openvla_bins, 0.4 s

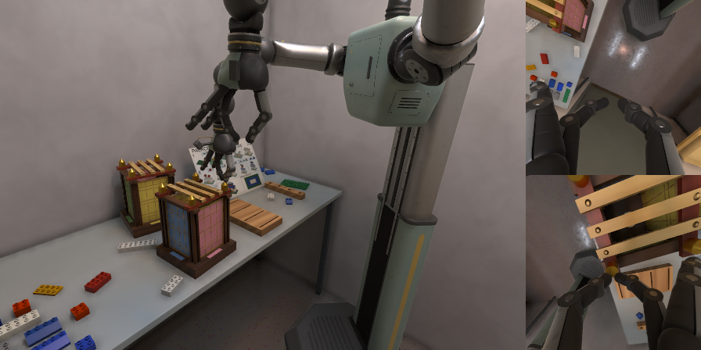R -129 4 888, -3 94 34, -66 -27 70, 3, tips 0 -11 145, 23 98 133, 0 9 147, -23 99 133. L -39 -81 532, -5 94 35, 96 14 -25, 12, tips 0 15 145, 23 -95 136, 0 -14 147, -23 -103 129. Base. Camera 604, 4 -94 -34

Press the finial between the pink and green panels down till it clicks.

128 130 129 128 128 128 1 128 137 124 128 127 129 128 114 121 128 128 128 128 128 128 128 128 128 23 128 128 128 128 128 128 128 128 128 128 128 128 128 128 128
